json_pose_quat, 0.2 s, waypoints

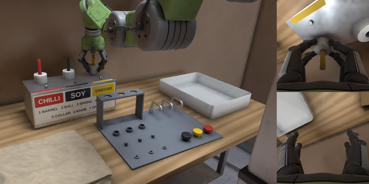R 718 -233 257, 0 0 -100, 39 92 0, 126, tips 18 -74 147, 18 74 147, -18 74 147, -18 -74 147. L 675 98 181, 23 -12 -97, 45 89 -1, 29, tips 19 22 146, 18 -22 146, -18 -22 146, -18 23 145. Base. Camera -247 537 501, 74 -55 -39, -57 -82 6
{"right": {"position": [0.718, -0.233, 0.257], "rotation": [0.001, -0.197, -0.980, -0.001], "gripper": 0.126, "thumb": [0.018, -0.074, 0.147], "index": [0.018, 0.074, 0.147], "middle": [-0.018, 0.074, 0.147], "ring": [-0.018, -0.074, 0.147]}, "left": {"position": [0.675, 0.098, 0.181], "rotation": [0.127, 0.229, 0.964, -0.033], "gripper": 0.029, "thumb": [0.019, 0.022, 0.146], "index": [0.018, -0.022, 0.146], "middle": [-0.018, -0.022, 0.146], "ring": [-0.018, 0.023, 0.145]}, "base": [0.000, 0.000, 0.000]}

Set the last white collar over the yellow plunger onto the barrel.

{"left": {"position": [0.676, 0.097, 0.181], "rotation": [0.121, 0.230, 0.965, -0.031], "gripper": 0.030, "thumb": [0.019, 0.023, 0.145], "index": [0.018, -0.023, 0.146], "middle": [-0.018, -0.023, 0.145]}}
